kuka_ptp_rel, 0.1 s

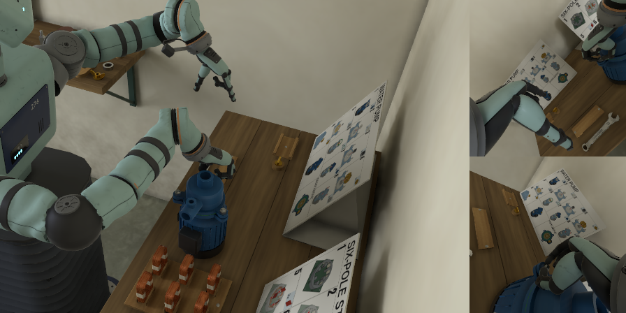R joints 98 35 -71 93 88 -85 84, 542 48 160, 0 -1 -100, 91 41 0, 3, tips 16 27 91, 15 50 92, 5 36 62. L joints 70 70 -23 119 116 -121 89, 482 237 268, 0 0 -100, -99 14 0, 60, tips 13 11 103, 12 -89 104, 5 -36 62. Torso joints 228. Base. Camera 702 -716 938, -12 74 -67, 97 23 8

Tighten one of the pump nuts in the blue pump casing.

R: PTP_REL {A1 0.01, A2 0.07, A3 0.00, A4 0.14, A5 0.00, A6 -0.03, A7 0.09}
R: GRIP(3.7)
R: SET_thumb({thumb_x 0.5, thumb_y 3.9, thumb_z -1.5})
R: SET_index({index_x -0.1, index_y -0.1, index_z -2.3})
L: PTP_REL {A1 0.05, A2 0.05, A3 -0.02, A4 0.09, A5 0.06, A6 -0.01, A7 0.09}
L: GRIP(60.0)
